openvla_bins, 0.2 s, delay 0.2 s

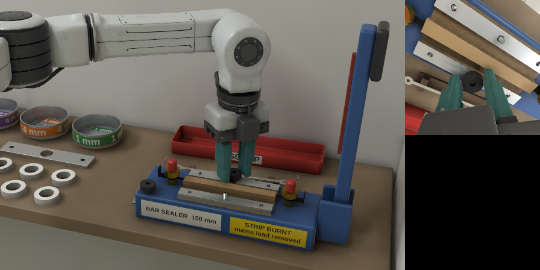R 53 59 1026, -3 88 47, -90 19 -40, 30. Camera 618, 3 -88 -48

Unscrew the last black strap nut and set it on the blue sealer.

128 128 128 129 92 109 55
